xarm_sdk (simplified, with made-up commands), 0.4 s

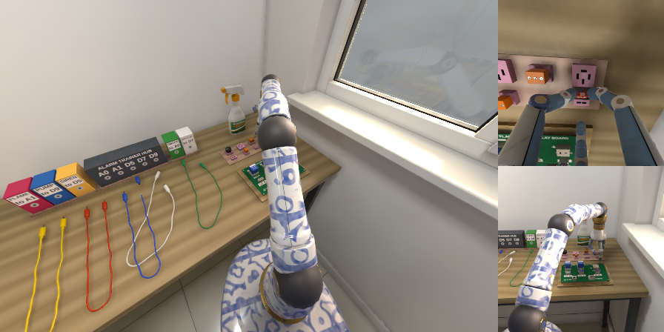R 626 -129 899, 0 0 -100, -15 -99 0, 48, tips 0 -16 147, 15 11 149, -52 30 146. Camera 17 129 1398, 66 -19 -73, -27 -96 0
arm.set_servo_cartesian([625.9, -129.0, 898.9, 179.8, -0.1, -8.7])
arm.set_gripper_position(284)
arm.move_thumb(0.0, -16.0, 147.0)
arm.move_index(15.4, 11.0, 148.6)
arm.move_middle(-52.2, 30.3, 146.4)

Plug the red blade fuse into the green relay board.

arm.set_servo_cartesian([622.3, -130.3, 895.1, 179.8, -0.2, -8.7])
arm.set_gripper_position(198)
arm.move_thumb(0.0, -11.8, 145.4)
arm.move_index(11.7, 6.0, 146.6)
arm.move_middle(-52.3, 30.3, 146.3)
